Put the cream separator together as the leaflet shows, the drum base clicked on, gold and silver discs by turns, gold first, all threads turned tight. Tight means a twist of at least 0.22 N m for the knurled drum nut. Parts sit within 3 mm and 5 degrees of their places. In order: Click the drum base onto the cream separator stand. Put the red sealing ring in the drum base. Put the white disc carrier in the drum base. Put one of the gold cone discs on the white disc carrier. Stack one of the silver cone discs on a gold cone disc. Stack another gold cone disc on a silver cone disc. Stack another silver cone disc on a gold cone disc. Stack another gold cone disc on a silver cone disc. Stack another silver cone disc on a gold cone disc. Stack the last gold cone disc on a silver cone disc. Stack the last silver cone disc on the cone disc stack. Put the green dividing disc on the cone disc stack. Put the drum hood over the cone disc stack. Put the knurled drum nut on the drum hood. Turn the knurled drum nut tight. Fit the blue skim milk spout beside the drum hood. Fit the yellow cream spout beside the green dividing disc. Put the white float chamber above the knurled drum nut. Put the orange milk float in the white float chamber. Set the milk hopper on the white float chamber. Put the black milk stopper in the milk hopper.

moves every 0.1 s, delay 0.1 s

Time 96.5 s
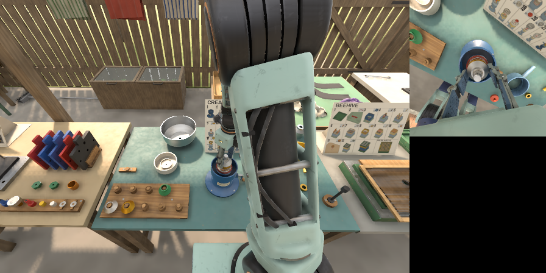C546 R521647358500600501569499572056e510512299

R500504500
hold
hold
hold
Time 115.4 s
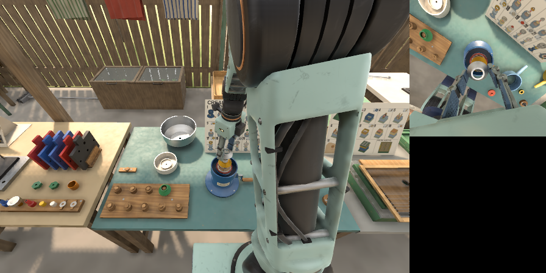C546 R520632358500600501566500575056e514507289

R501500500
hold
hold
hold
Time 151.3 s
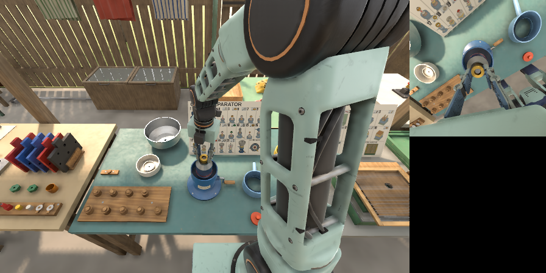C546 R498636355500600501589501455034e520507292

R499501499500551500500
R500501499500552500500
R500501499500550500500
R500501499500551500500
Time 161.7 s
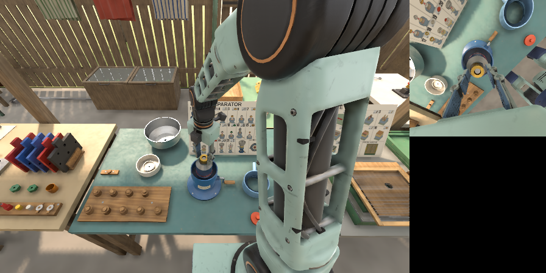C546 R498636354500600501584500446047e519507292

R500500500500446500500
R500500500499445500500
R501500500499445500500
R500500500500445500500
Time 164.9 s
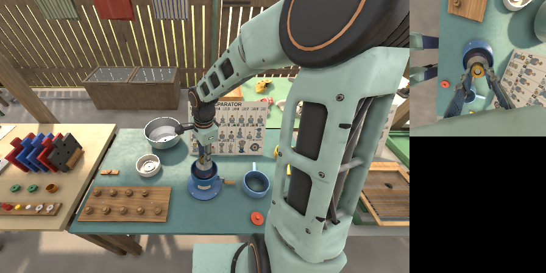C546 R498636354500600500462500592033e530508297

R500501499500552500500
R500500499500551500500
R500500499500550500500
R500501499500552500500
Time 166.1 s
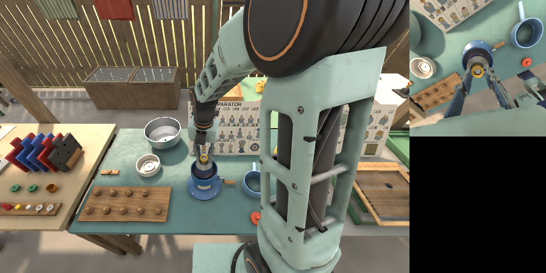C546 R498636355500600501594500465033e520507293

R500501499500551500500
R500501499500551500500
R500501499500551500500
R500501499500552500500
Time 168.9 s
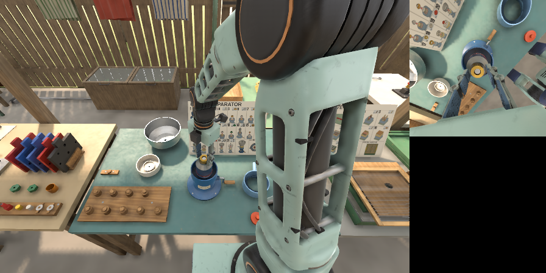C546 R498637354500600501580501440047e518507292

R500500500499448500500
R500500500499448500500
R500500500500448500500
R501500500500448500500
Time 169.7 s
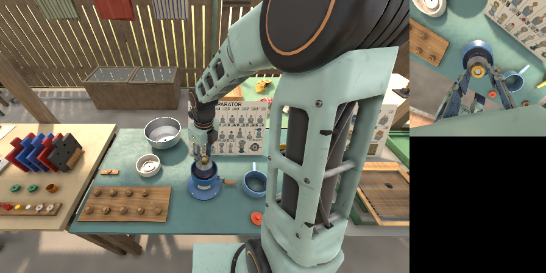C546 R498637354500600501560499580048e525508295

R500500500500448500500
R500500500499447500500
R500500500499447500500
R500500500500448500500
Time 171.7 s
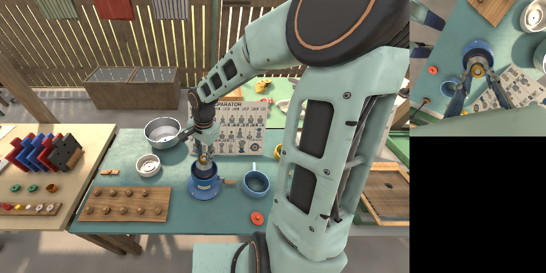C546 R498637354500600500428500569033e533509298

R500500500501551500500
R500500500501550500500
R500500499500550500500
R500500499501550500500
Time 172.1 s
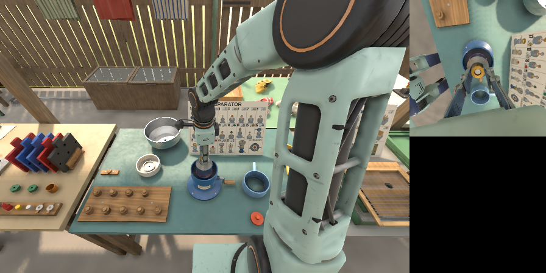C546 R498637355500600500496500600033e529508297

R500500499501551500500
R500500499500550500500
R500500499500551500500
R500500499500551500500
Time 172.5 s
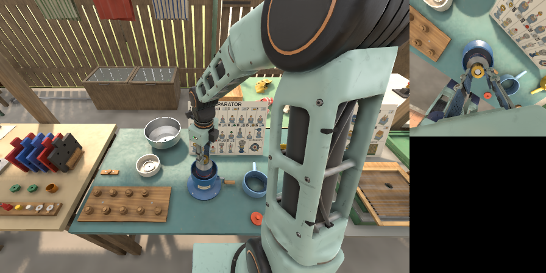C546 R498637355500600501566500575033e525508295

R500500499500551500500
R500500499500551500500
R500500499500551500500
R500500499500548499500
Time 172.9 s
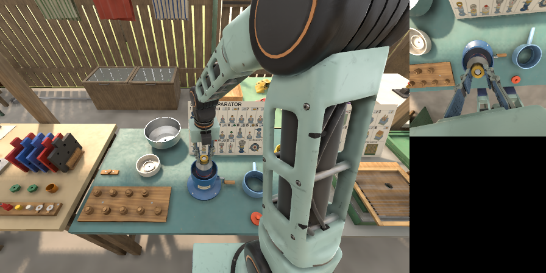C546 R498637355500600501600500509033e522508294

R500500499500542499500
R500500499500534499500
R500500499500525499500
R500500499500519500500
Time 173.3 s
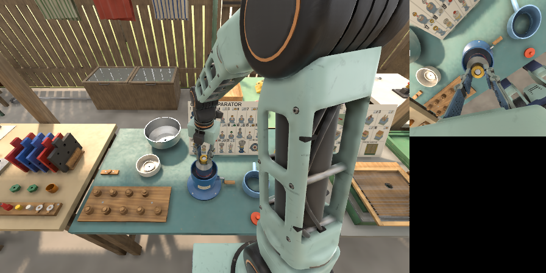C546 R498637355500600501588501453033e519507293

R500500499500514500500
R500500499500511500500
hold
R500500499500503500500
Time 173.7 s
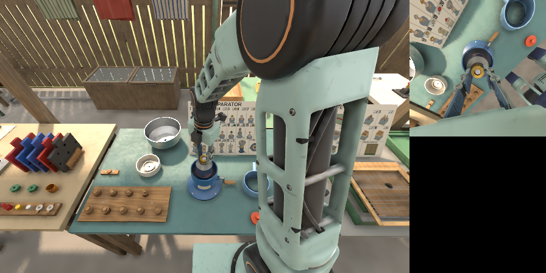C546 R498637355500600501578501438033e518507292

hold
hold
R500500499500501500540
R500500499500501500540
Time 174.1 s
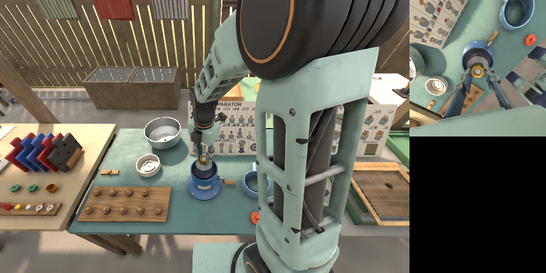C546 R498637355500600501578501437033e518507292

R500500500500501500540
R500500501500501500540
R500500500500500500540
R500500500500500500540
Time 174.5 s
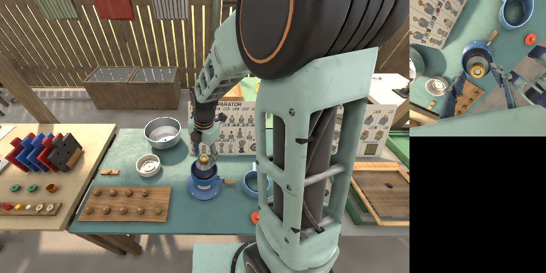C546 R498637354500600501577501436077e518507292

R500500500500500500540
R500500500500500500540
hold
hold
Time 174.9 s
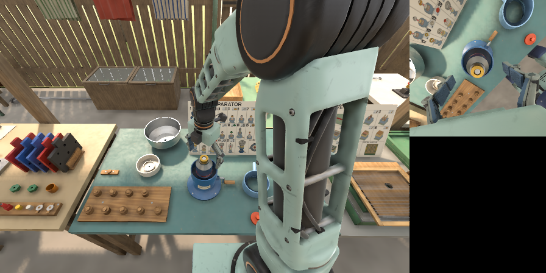C546 R498637354500600501577501436133e518507292

hold
R500499500
R500498500
R503492500
R509487500
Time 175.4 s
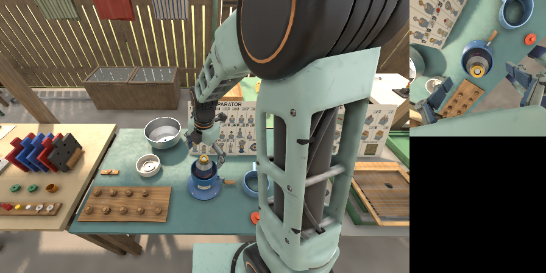C546 R498636354500600501577501436138e518507292

R524489499
R538496498
R546508498499499500500
R549519498
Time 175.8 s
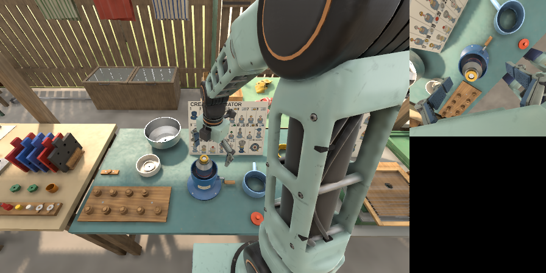C546 R508632354500600501577501437138e523505288

R546530497
R543536497500499499500
R541539497
R541539498
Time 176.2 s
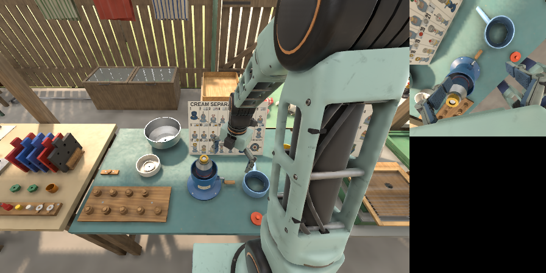C546 R528644353500600500578500438138e527508295

R541539498
R540538498501499500500
R539537498
R536533498
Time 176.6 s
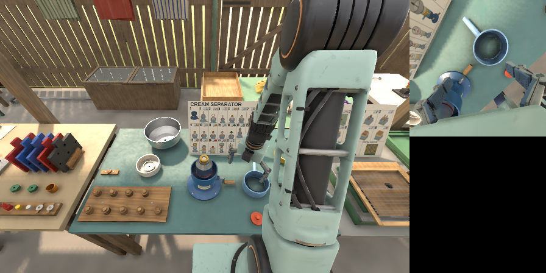C546 R546661351500600500579500439138e535515309

R529528498
R522521499
R514512500
R507506499
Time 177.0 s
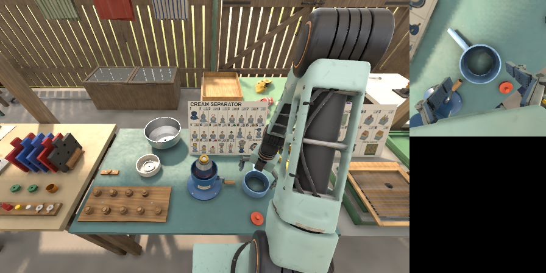C546 R559674351500600500579500439138e546523318

R502503499
R501501500
hold
hold
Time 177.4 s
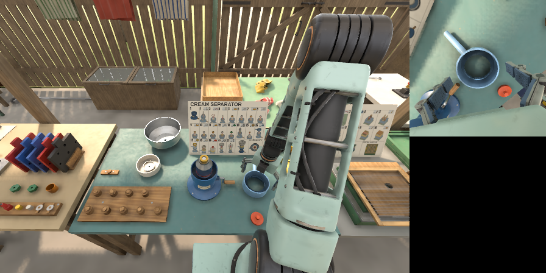C546 R561675350500600501579500439138e547524319

R500500500500499500500
hold
hold
R500512500
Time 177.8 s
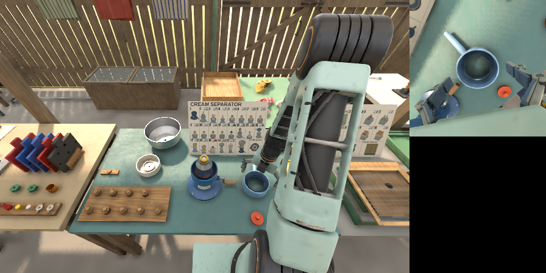C546 R561675350500600501580500440138e547524319

R500522500
R500524500
R500518501
R500512500
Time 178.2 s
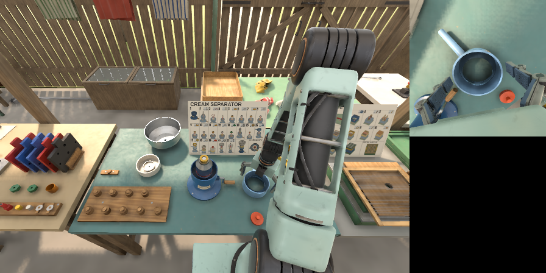C546 R561684350500600500580500440138e549530324

R500508500
hold
hold
hold
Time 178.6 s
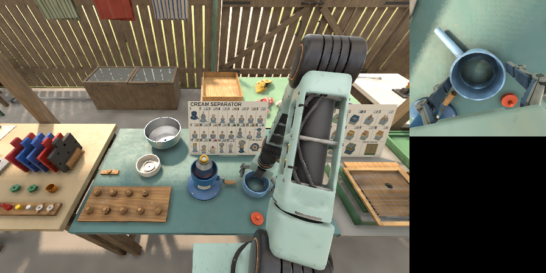C546 R561687351500600501580500440138e550533326

hold
R500500500500500500472
hold
hold
hold
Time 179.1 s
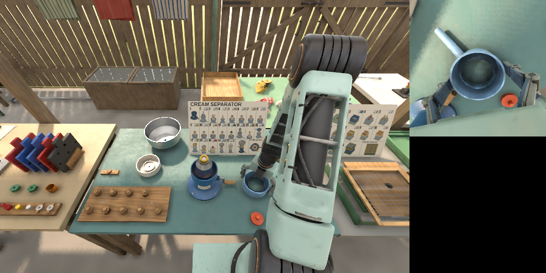C546 R561687351500600501580500440120e550533326

hold
hold
R500498500
R500490500
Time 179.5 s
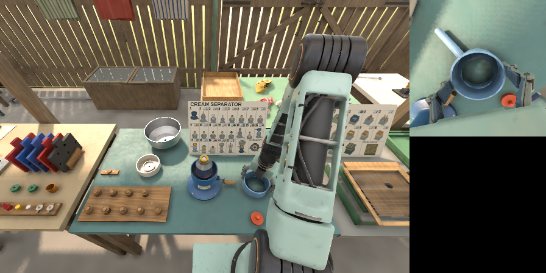C546 R561687351501600501580500440118e550533326

R499478500
R495465500500496500500
R489455500500490500500
R478451501499481500500
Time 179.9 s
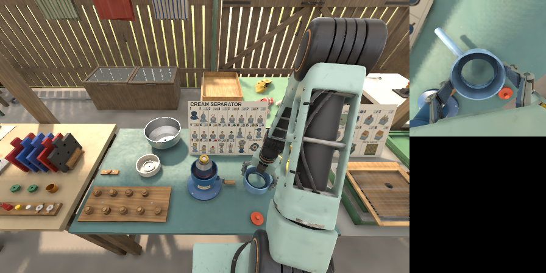C546 R559675351500600501582500443118e548526320

R468449502499472500500
R461451502499466500500
R458453502500463500500
R457453503500462500500
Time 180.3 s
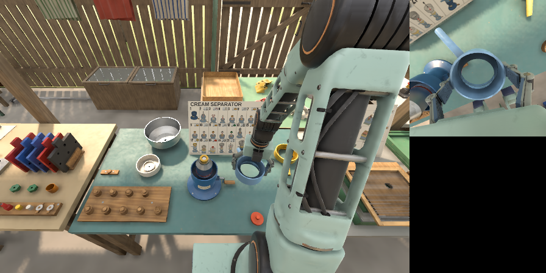C546 R545653351501600501599500483118e539512304

R458454503499463500500
R457456504499462500500
R456460503499462501500
R456470503499462501500
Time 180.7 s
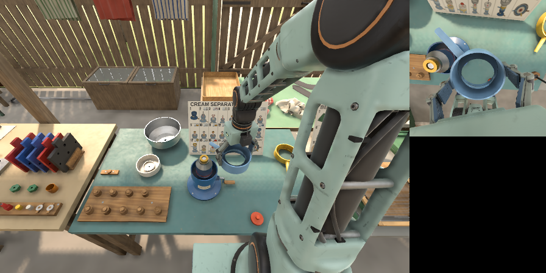C546 R526634353501600501592498539118e533505289

R456482503499462501500
R458493503499463501500
R460499503500465501500
R468502502501472501500
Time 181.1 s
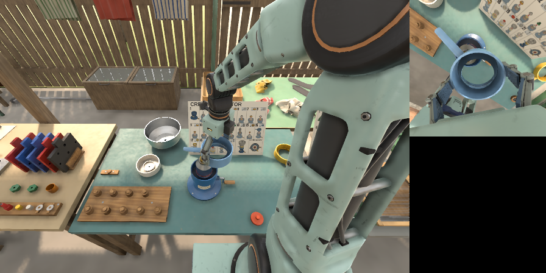C546 R508627354501600500557499582118e530504287

R476502501500479500500
R485501501500487500500
R492500501500493501500
R497500500
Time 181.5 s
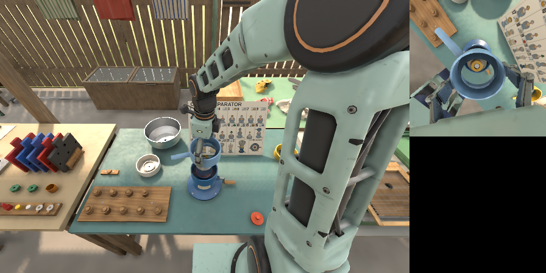C546 R499628354501600501532499595118e529506290

R499500500500499501500
hold
hold
hold
R499513500
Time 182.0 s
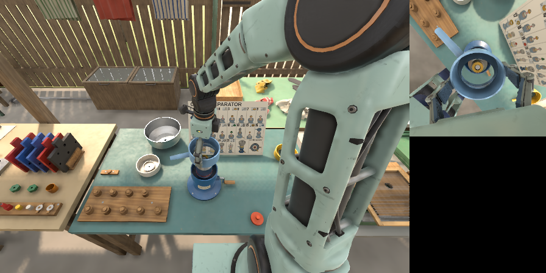C546 R498628355500600501530499595118e529506291

R498527500
R499533500
R500531500
R500528500
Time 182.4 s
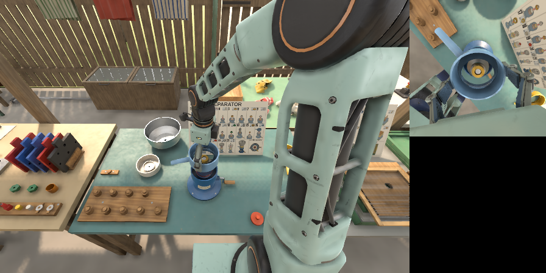C546 R498637355500600500530500595118e528508297

R500526499
R500521499
R500515500
R500510500
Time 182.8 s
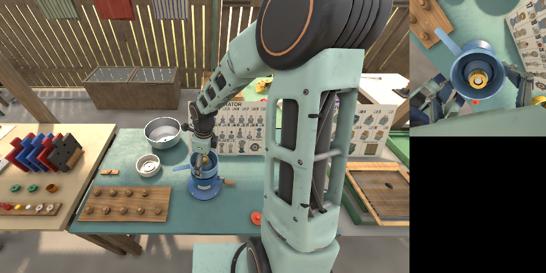C546 R498649355500600500530500595118e527512304

R500507500
R500505500
R500503500
R500501500
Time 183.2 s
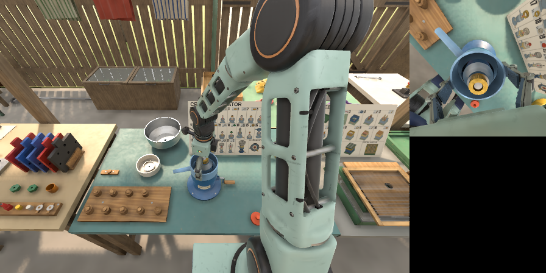C546 R498653355500600501530500595118e526514307

hold
hold
R500500500500500500520
hold
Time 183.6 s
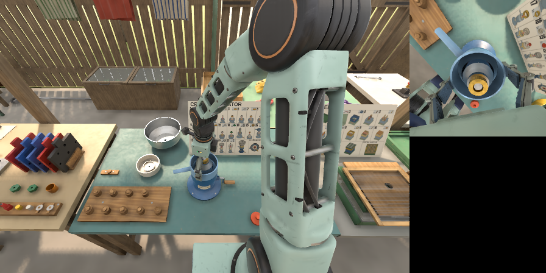C546 R498653355500600501530499595118e526514307

hold
hold
hold
hold
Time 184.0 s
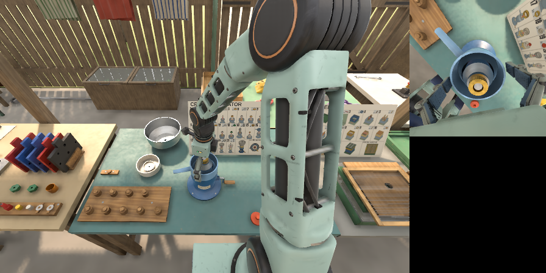C546 R498653355500600501530499595138e526514307

hold
R500499500
R500494500
R500485500
R504475502500501500500
R511466504500502500500
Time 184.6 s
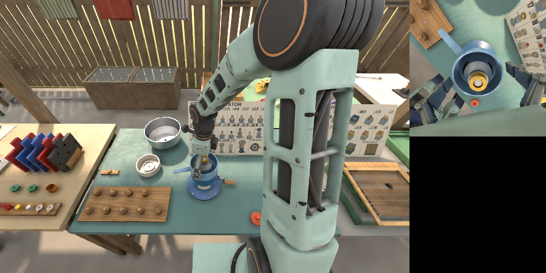C546 R498648355500600501530499595138e526513305

R525471509500503500500
R541487516499505500500
R553505520499507500500
R556515521499508500500
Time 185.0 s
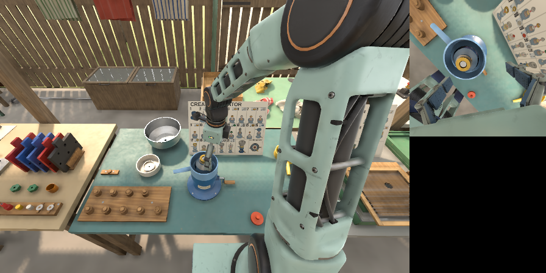C546 R511639360500600501536499593138e531509299

R554518520500508499500
R553519520501507499500
R553520521501507499500
R553521520500507500500
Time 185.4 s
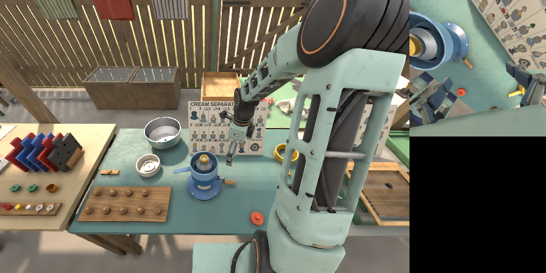C546 R535647368500600500546500589138e540514306

R553522520500507500500
R554522520501508499500
R554522520501508499500
R553521520501507499500
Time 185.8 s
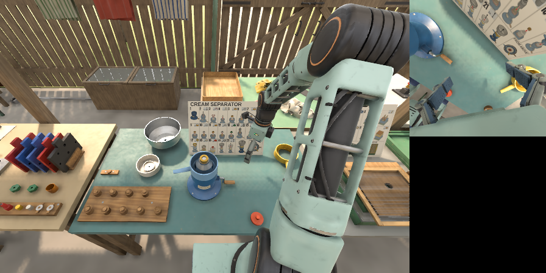C546 R559657377500600500556500583138e551522315

R552521520501507499500
R553521520501507499500
R553522520501507499500
R552521520501507500500
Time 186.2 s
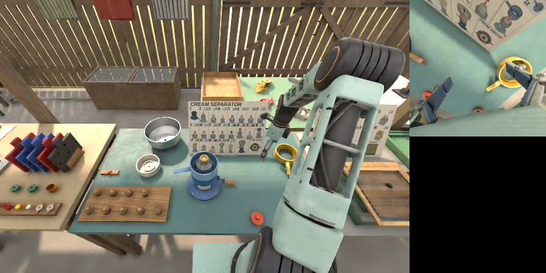C546 R582666385500600500564500577138e563534323

R552521520501507500500
R549520519501507499500
R543518516501506499500
R535514513501505499500
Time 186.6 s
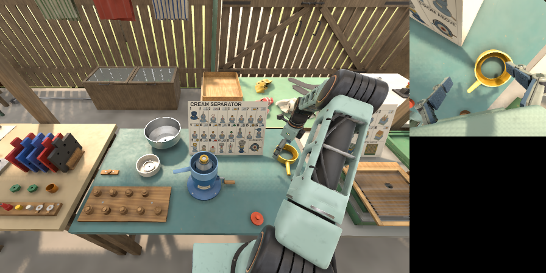C546 R604675393500600500572500569138e574551329

R523509510501503499500
R512505506501502499500
R505502503
R502501501
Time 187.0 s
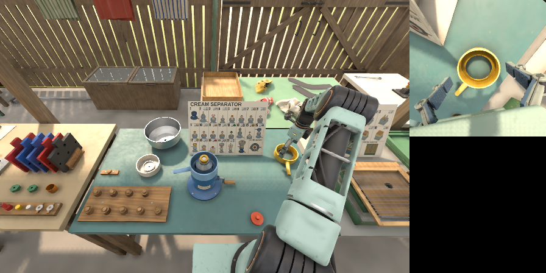C546 R613679396500600500575500566138e579561331

hold
R500500500
hold
hold
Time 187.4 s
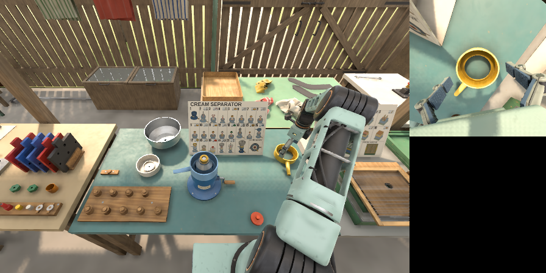C546 R613679397501600500575499566138e579561331

hold
R500511500
R500520499
R500523499
R500517501
